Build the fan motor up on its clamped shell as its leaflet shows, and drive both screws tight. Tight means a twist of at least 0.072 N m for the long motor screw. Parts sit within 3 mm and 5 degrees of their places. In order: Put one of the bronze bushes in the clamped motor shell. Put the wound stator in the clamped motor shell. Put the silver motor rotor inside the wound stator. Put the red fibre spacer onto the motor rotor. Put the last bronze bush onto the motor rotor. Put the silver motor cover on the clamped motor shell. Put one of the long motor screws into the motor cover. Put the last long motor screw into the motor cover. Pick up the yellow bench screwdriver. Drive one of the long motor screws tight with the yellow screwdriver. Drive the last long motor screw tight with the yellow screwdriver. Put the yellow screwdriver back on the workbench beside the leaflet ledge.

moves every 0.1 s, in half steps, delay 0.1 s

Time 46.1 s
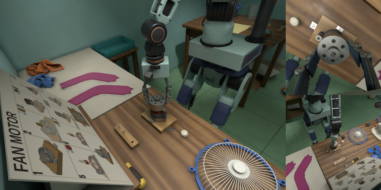C538 R502613382500600500400500508071e549471404

R500522500
R499518502
R500516500
R500510500
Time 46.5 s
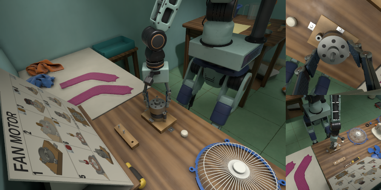C538 R502618383500600500400500508071e546474402

hold
hold
R500502500500500500514
R500500500500500500513
hold
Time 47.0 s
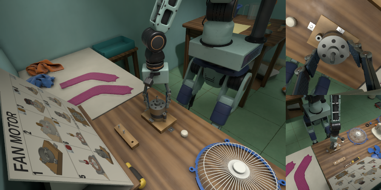C538 R502619382500600500400500508071e545474401

R500496500
R500474500
R500448500
R502430501
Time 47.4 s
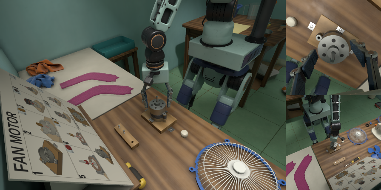C538 R501617382500600500400500508084e546473402

R497426501500502500489
R478434494500512500500
R457452487501526498471e507500495
R431482479501540498500
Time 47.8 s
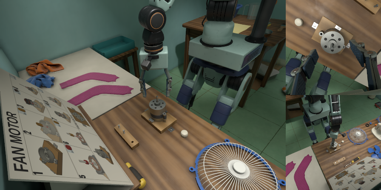C538 R500601382500600499401500512077e553467409

R414512474501550498481
R411540475500550500500
R417556476499546502489
R419564477499546502500
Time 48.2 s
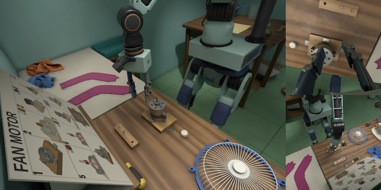C538 R483602377501600500410501544046e546475400

R419564477499546502489
R421564478499546502500
R424562480499542502494
R438552483499534502500e461570476
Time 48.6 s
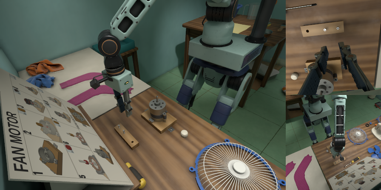C538 R466616372501600501431500572030e532492390

R456538489498526503500e475550483
R479520493498514503500
R492506498
hold
